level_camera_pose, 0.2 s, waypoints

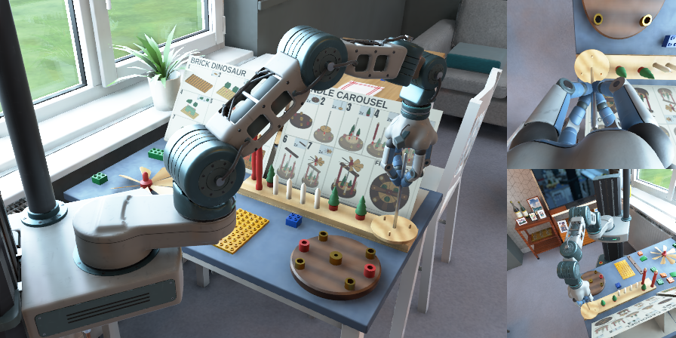R 349 585 985, 0 100 0, -23 0 97, 2, tips 0 -9 156, 13 0 158, 0 12 157, -8 0 157. Base. Camera 757, 0 50 87, 100 0 0
R587646496500600500477500597002t500500500i500500500m500500500r500500500 B500500500

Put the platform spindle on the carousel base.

R587643496500600500477500597000t500512494i477500487m500479488r519500488
